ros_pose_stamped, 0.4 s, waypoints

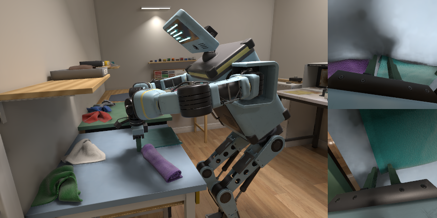R 523 -106 778, 1 15 -99, 1 99 15, 30. L 544 131 778, 0 -14 -99, 0 -99 14, 29. Base. Camera 566 949 1162, -17 -95 -25, -98 19 -5
right_pose: {position: {x: 0.5231, y: -0.1056, z: 0.7784}, orientation: {x: 0.003, y: 0.997, z: 0.076, w: 0.003}}
right_gripper: {position: 0.0302}
left_pose: {position: {x: 0.5442, y: 0.1313, z: 0.7785}, orientation: {x: 0.998, y: 0.000, z: 0.002, w: 0.069}}
left_gripper: {position: 0.0295}
base: {forward: 0.0000, left: 0.0000, turn_left: 0.000}

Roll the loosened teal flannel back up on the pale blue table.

right_pose: {position: {x: 0.5230, y: -0.1046, z: 0.7753}, orientation: {x: 0.003, y: 0.997, z: 0.072, w: 0.003}}
left_pose: {position: {x: 0.5440, y: 0.1312, z: 0.7752}, orientation: {x: 0.998, y: 0.000, z: 0.002, w: 0.069}}
base: {forward: 0.0000, left: -0.0001, turn_left: 0.000}
